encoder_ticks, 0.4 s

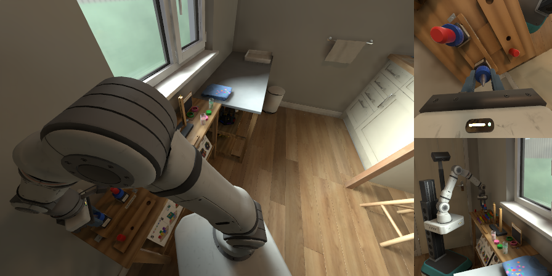R joints -70 24 108 0 48 137, 233 466 91, 0 1 -100, -92 -38 0, 32. Torso joints 372. Base. Camera 0 128 643, 65 -20 -73, -29 -96 0
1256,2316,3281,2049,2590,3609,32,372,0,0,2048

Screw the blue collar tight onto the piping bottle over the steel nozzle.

1256,2315,3285,2049,2588,3622,47,372,0,0,2048
